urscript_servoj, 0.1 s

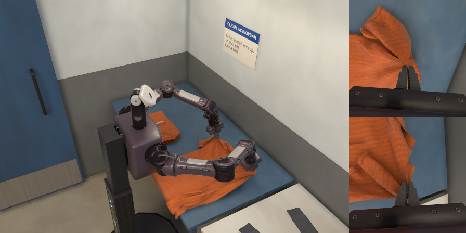R joints 109 51 -120 88 -50 4 42, 636 -279 925, 42 15 -90, 91 -8 41, 3. L joints 105 15 -115 74 -64 7 60, 627 71 917, 26 -3 -96, 96 0 26, 3. Torso joints 692. Base. Camera -373 -1196 2237, 38 72 -58, 88 -48 -1
servoj([1.8981, 0.8936, -2.0952, 1.5380, -0.8656, 0.0688, 0.7332]) # right
rq_move(248) # right
servoj([1.8321, 0.2625, -2.0126, 1.2901, -1.1111, 0.1258, 1.0535]) # left
rq_move(249) # left
set_torso([0.692])
set_base([0.000, 0.000, 0.0000])

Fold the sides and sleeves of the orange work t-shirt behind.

servoj([1.9457, 0.8925, -2.0714, 1.5361, -0.9423, 0.1095, 0.7376]) # right
rq_move(253) # right
servoj([1.8769, 0.3164, -1.9791, 1.3580, -1.1165, 0.0975, 1.0711]) # left
rq_move(246) # left
